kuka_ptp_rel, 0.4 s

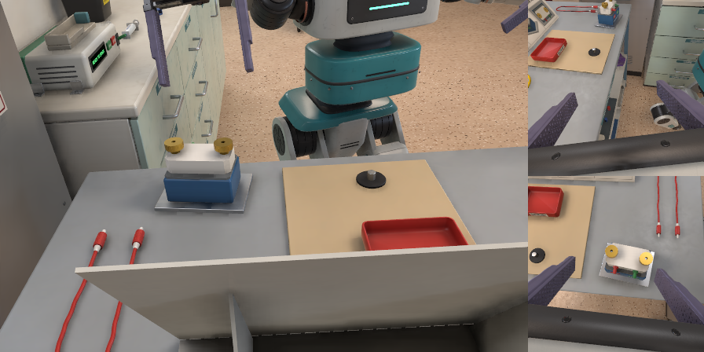R joints 40 133 -23 120 -59 63 31, 366 -467 197, 53 -7 -85, -33 -94 -13, 128. L joints 75 48 -44 94 124 -87 141, 450 111 188, -8 -82 -56, -100 4 9, 128. Torso joints 238. Camera 1065 -589 449, -80 24 -55, 32 95 -6

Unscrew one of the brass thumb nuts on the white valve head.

R: PTP_REL {A1 -15.00, A2 -0.14, A3 14.66, A4 -2.42, A5 -11.96, A6 5.73, A7 21.52}
L: PTP_REL {A1 0.02, A2 0.06, A3 0.05, A4 0.05, A5 0.05, A6 -0.02, A7 0.03}
